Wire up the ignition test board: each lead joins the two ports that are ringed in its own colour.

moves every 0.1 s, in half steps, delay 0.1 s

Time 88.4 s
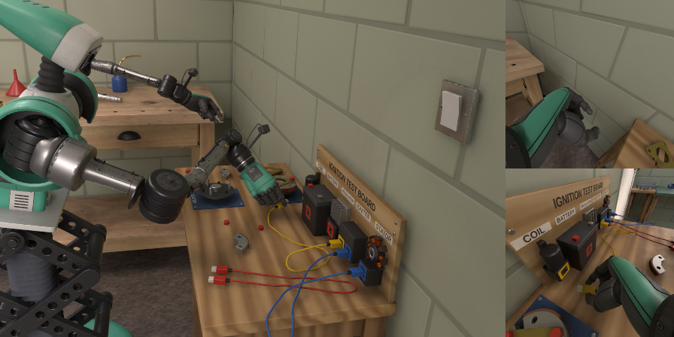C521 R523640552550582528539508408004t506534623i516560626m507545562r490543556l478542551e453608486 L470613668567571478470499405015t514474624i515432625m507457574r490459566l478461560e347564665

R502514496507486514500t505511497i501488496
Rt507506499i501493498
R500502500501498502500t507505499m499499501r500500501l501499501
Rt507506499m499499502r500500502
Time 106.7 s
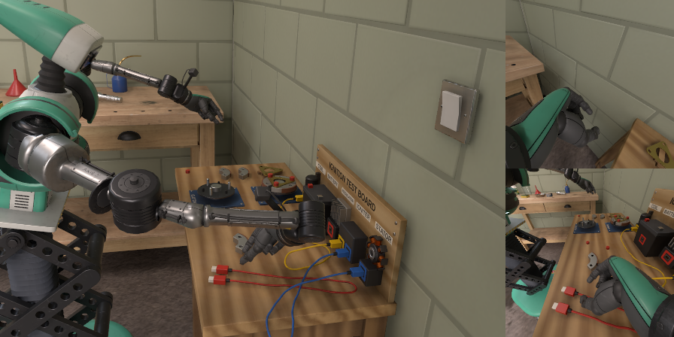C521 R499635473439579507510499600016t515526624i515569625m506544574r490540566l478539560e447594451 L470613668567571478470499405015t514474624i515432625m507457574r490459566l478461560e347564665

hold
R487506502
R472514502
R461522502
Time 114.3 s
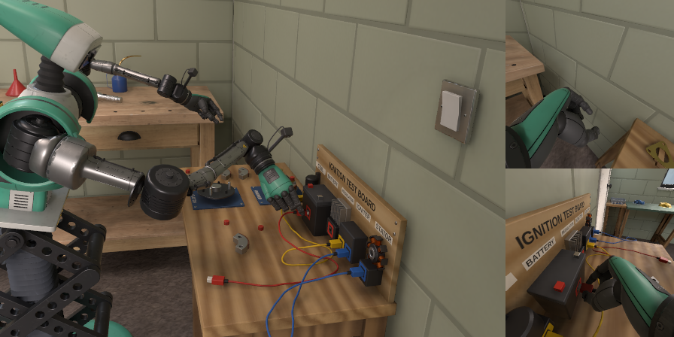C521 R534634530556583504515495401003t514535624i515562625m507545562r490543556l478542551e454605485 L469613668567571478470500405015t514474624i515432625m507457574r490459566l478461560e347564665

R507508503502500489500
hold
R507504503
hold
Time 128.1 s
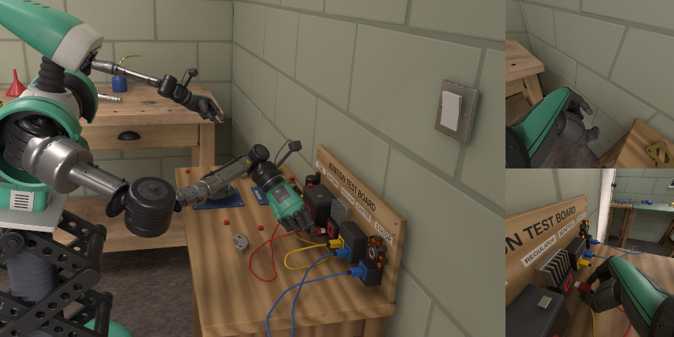C521 R539635505557582508521495402005t519533624i515560625m506545562r490543555l478542551e450603463 L470613668567571478470499405015t514474624i515432625m507457574r490459566l478461560e347564665

hold
hold
R502498499500498500500
R506496498500490500500t499512496
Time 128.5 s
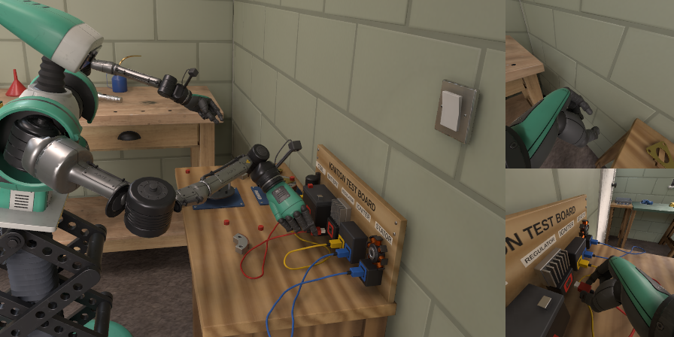C521 R539635505557582508521495402005t518533624i515561626m506545562r490543555l478542551e450603463 L470613668567571478470500405015t514474624i515432625m507457574r490459566l478461560e347564665

R511496498500482500500
R513498498500484500500
R516498502
R514498503
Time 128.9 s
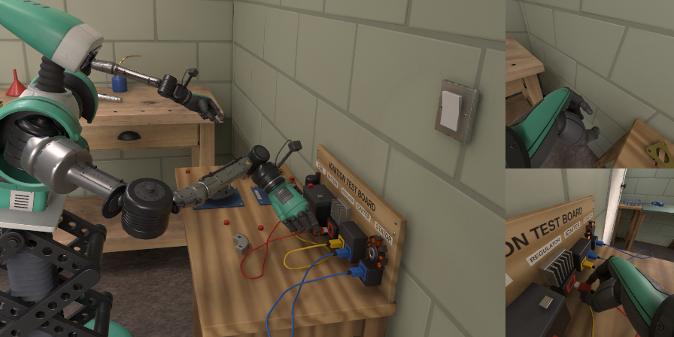C521 R542635505556582513530495405005t517533624i515561626m506545562r490543555l478542551e450603461 L470613667567571478470500405015t514474624i515432625m507457574r490459566l478461560e347564665

R509498503
R507500503
R506500501
hold
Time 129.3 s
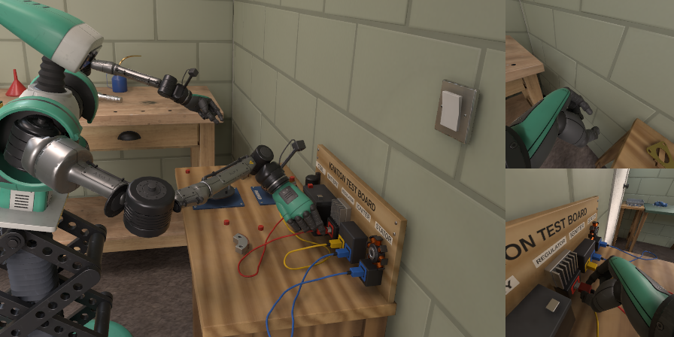C521 R544634505556582513530495405005t517533624i515561626m506545562r490543555l478542551e450603462 L470613668567571478470499405015t514474624i515432625m507457574r490459566l478461560e347564665

Rt500513496i502485495
Rt501516494i503482493
Rt501519493i504479492
Rt502522491i504477490
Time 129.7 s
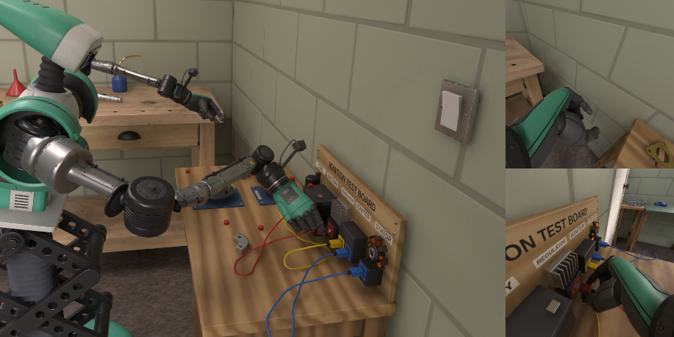C521 R544634505556582513530495405005t515533624i515561626m506545562r490543555l478542551e450603462 L470613668567571478470500405015t514474624i515432625m507457574r490459566l478461560e347564665

Rt503525490i505474489
Rt503527489i505471487
Rt503524491i505474489
Rt503527489i505472487
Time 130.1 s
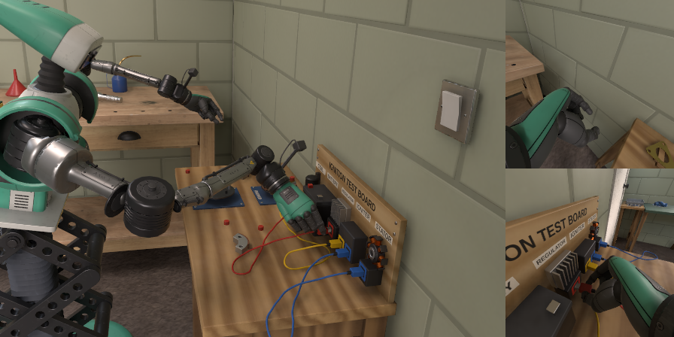C521 R544634505556582513530495405004t515534624i515560625m506545562r490543555l478542551e450603462 L470613668567571478470500405015t514474624i515432625m507457574r490459566l478461560e347564665

hold
hold
R498500501
hold
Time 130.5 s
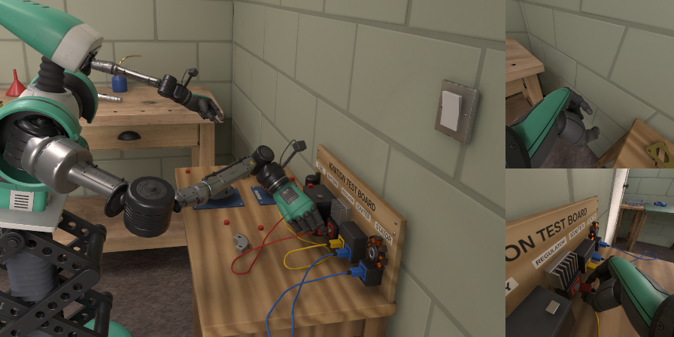C521 R544635505556582513530495405004t515534624i517561626m506545562r490543555l478542551e450603462 L470613667567571478470500405015t514474624i515432625m507457574r490459566l478461560e347564665

R498500501
R501498497t504519493i502478491
R502498496t504511496i500486495
Ri501487495
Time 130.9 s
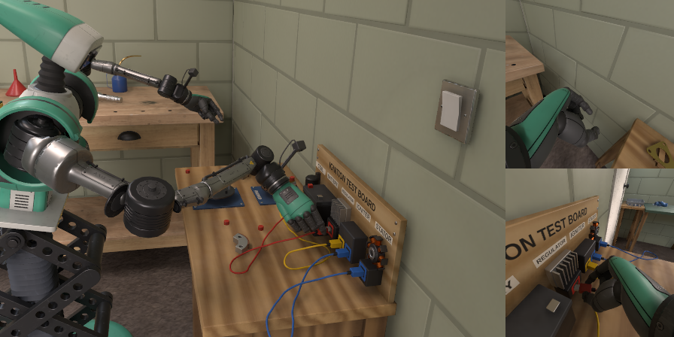C521 R544635505556582514530495405004t514534624i516560626m506545562r490543555l478542551e450603462 L470613668567571478470499405015t514474624i515432625m507457574r490459566l478461560e347564665

R501500502i502487496
R501500504
hold
Rt502515495i503484494
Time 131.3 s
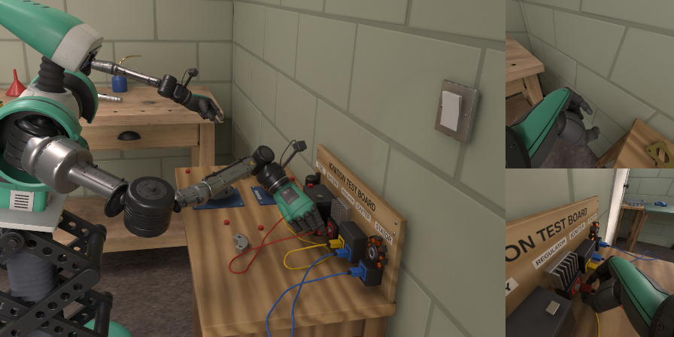C521 R544635505556582513530495405005t516533624i515561626m506545562r490543555l478542551e450603462 L470613668567571478470500405015t514474624i515432625m507457574r490459566l478461560e347564665

Rt502518494i504481493
Rt502521493i504478491
Rt503525490i504474488
R498498501t503527489i504471487
